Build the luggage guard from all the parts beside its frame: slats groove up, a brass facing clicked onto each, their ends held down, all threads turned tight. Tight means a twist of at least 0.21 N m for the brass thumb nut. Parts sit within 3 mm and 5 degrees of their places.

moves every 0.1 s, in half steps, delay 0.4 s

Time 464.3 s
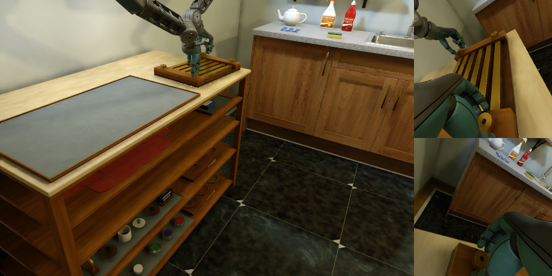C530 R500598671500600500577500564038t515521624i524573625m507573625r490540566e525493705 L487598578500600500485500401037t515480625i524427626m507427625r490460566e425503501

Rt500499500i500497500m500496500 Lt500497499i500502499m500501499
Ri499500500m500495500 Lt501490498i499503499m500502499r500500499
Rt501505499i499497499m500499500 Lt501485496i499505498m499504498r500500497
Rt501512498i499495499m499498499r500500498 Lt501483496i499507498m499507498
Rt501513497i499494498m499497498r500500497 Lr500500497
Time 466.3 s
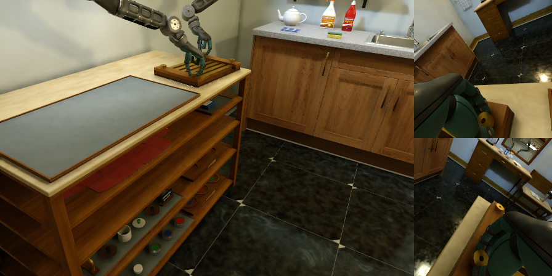C530 R500598671500600500579500438022t514528624i524565625m506564624r490542556e546499705 L487598578499600501400499493021t516472625i524436625m506434625r490458557e393511537

R502500500498616502500t503513497i499492498 L504500499498620500500
R502500500500614502500t503515497m500496499 L502500500498616502500
R502498500500580502500t503515496m500495498 L502498500500582502500
R502498500500534502500i498491497 L502498500500538500500
Ri497490497
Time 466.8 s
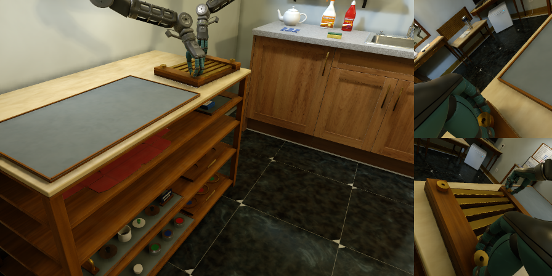C530 R500598670501600500489500401022t513528624i524564625m506565625r490543556e569496703 L487598578501600502443499582021t516472625i524436625m506435625r490457556e397519573

Rt504510498i498492498m500496499
hold
R500500500500500500500t504510498 Lt498486496
Rt502506499i499495499m500498499 Lt498491498i499504499m500504499
R502500500500498500500t500501500i500499500m500500499 L502500500500498500500t500498500i500501500m500501500
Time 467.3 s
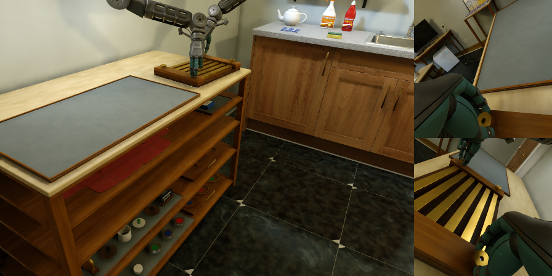C530 R500598670501600500437500422021t513529624i525565625m506565625r490543556e581494699 L487598578501600501497499600021t516472625i524436625m506435625r490457556e407521590

R502500500500488500500t499499500i500502500m500502500 L502500500500488500500t500502500i500498500m500498500
R502500500500468500500t500497500i500504500m500504500e476502512 L502500500500468500500t500503500i500496500m500496500
R500500498500444500500t500492499i499509499m500508500r500499502 L502500500498444500500t500508500i500492500m500492500r500501502
R498500500502418500500t501493499i499507499m500508500r500499505 L500500498498418500500t499507499i499492500m500494500r500501505
R498500498502400498500t501496500m500504501r500499505 L498500498500400500500t499504499i500495500m500497500r500503506
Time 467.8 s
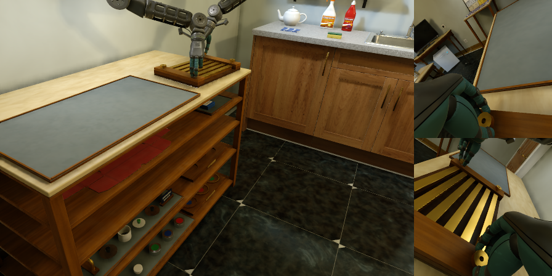C530 R500597670501600500438500422023t514527625i525565626m506565625r490543556e581494699 L487597578501600501497499600022t516472625i524436625m506434625r490457556e408521590

R498500498500392498500r500499506e410518520 L498500498500392500500i500499500r500502506
R500500498500390498500i500499500m500499500r500499505 L500500500500390500500r500501505
R500500500502390498500r500499504 L500500500500390500500
R500500500502390498500e406504509 L500500498500390500500r500500502
R500500498502392498500 L498500498500392498500
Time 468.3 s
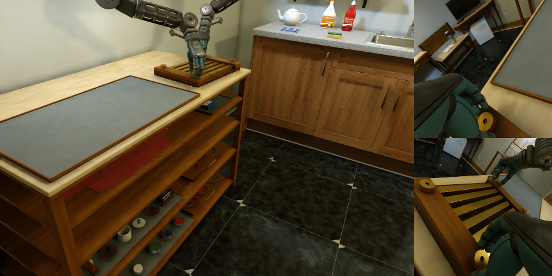C530 R500598671500600501489500401040t514520624i524574625m506575625r490542560e570496703 L488597578500600501444500583039t515480624i524426626m506426625r490459560e398520574

R500500502502396498500 L500500500502398498500
R500502500502406498500 L500500500502408500500
R500502500502414498500 L502500498500414502500e550476393
R500500500504418497500 L500500500500418502500e551478411
R500500500502420500500 L500500502502418502500e555482425
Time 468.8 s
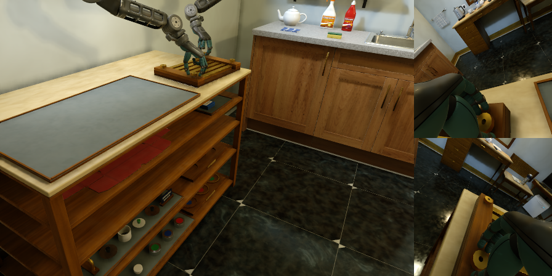C530 R500598671499600500576500435039t514520624i524573625m506574625r490540566e547498706 L487598578500600500400500500038t515480624i524427626m506427625r490460566e393512541

R500500500502420500500 L500500500502418502500e564484429
R502500500502416498500e456484501 L502500502502416500500
R500500500502412498500 L502498502500412500500
R498500502502428500500 L500500498500424502500
R500500500500462500500 L500500500500458502500
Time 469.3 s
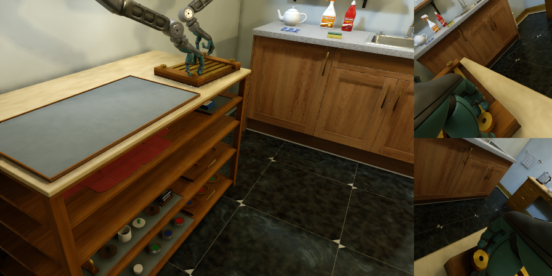C530 R500598671500600500600500507039t514520624i524573625m506574625r490540566e534497705 L487598578500600499429500430038t515480624i524427626m506427625r490460566e404506516

R498500500500488500500 L498500502
L496500503500498502500
R500500500
hold
hold
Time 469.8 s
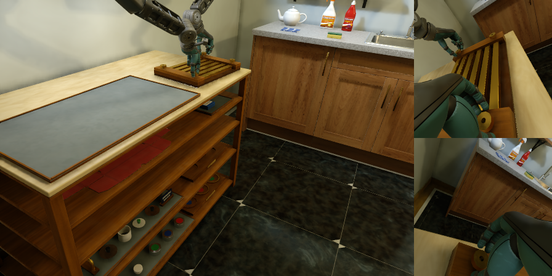C530 R500598671500600500576500565039t514520624i524573625m506574625r490540566e525494705 L487598577501600500484500401038t515480624i524427626m506427625r490460566e424502501

Rt501505500i500497500m500495500 Lt500496500i500505500m500505500
Ri500496500 Li500506500
Rt501505500m500495500 Lt500496500i500506500m500505500
Rt500505500i500497500m500495500 Lt500497500i500506500m500505500
Rt500504500i500497500m500495500 Lt500497500i500506500m500505500
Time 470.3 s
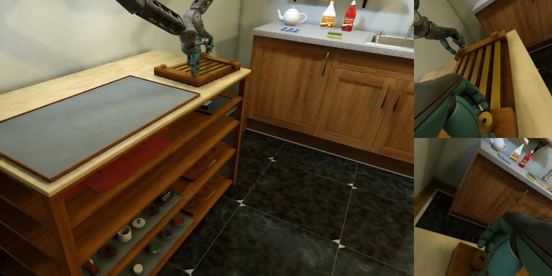C530 R500598671500600500576500565039t514520624i524573625m506574625r490540566e525494705 L487598578500600500485500401038t515480624i524427626m506427625r490460566e425502500

Rt500505500i500497501m500495500 Lt500497500i500504500m500505500
Rt500499500i500497501m501500500 L500500500t500496500i499500499m500500499
Ri500495500 Li499504499m500502499
Ri500493499 Lt500492498i499507498m500505498r500500498
Rt500508499i499496499m499496499 Lt501487496i499510497m500508497r500500497
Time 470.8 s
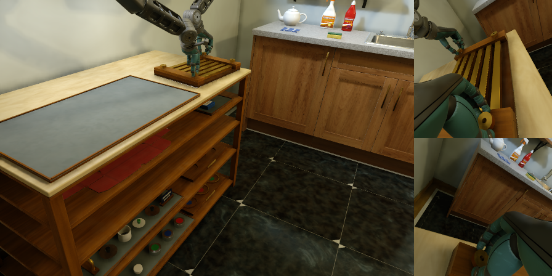C530 R500598671500600500576500565026t515526625i524568625m506566625r490540566e525494705 L487598578500600500485500401025t515475624i524435626m506434626r490460566e425502500

Rt501513497i499495498m499494498r500500497 Lr500500497
Rt501510498i499497499m500496499 Lt501486497i499509498m500507498r500500497
R500500500500504500500t501510498i499495499m500496499r500500497 L500500498500504500500r500500497
R500500500500532500500t501510497i499494498m500495498r500500497 L500500500500532500500r500500497
R500500500500566500500t501511497 L502500500502566500500e417514549
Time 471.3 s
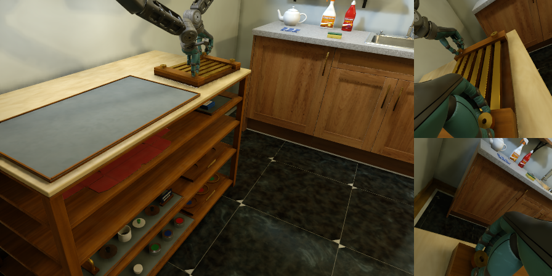C530 R500598671500600500576500565024t515525625i524564626m507565625r490540566e525494705 L487598578500600500484500401022t515473624i524437625m506436625r490460564e425502501

R500500500498584502500t502512497i499494498m500494498r500500497 L500500500502586500500r500499497
R502498500498584502500i499493498r500501497 L500500500500584500500
R502498500500578500500t503514497m500493498 L500502500500580500500e423518579
R500500500500576500500r500501498 L500502498500578498500t501486496r500499499e442516572
R500498500498578502500t502515496i499493498r500501498 L500502498500578498500e454516570
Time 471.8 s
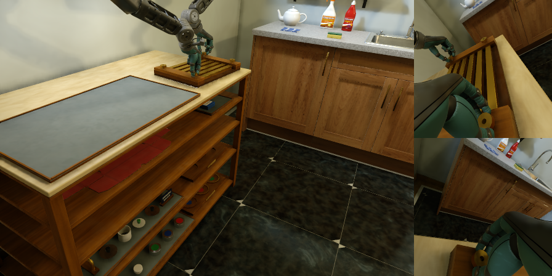C530 R500598671500600500589500546022t514527624i524564625m506564625r490540561e528495705 L487598578500600500463500407021t515473624i525438626m506436625r490460560e417504505

R502498500498580502500t502515496 L500502500500580500500e460520581
R502500500498584500500t502516496i499492498m499493497r500501499 L502500500500588500500r499499499
R500500500498596500500 L502500500500600500500e467532625
R502500500500606502500e577496500 L502502500500610498500
R502500498500614502500 L502502500498616498500
